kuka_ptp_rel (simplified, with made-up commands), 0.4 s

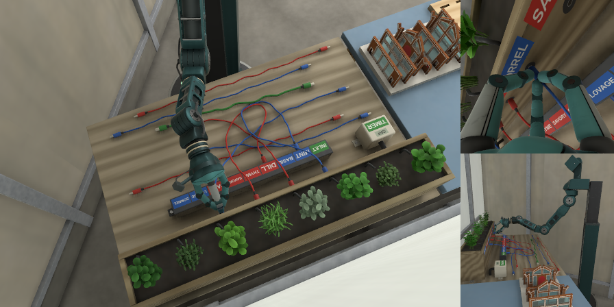R joints -3 31 84 -139 37 -37, 730 113 132, 64 31 -70, -63 -31 -71, 7, tips 0 -15 153, 9 5 152, -9 5 152. Torso joints 586. Base. Camera 938 196 1057, -36 -6 -93, -6 100 -4

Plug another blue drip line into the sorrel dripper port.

PTP_REL {A1 0.33, A2 -0.28, A3 0.44, A4 0.31, A5 0.32, A6 -0.21}
GRIP(0.0)
SET_base({forward 0.4, left 0.0, turn_left 0.06})
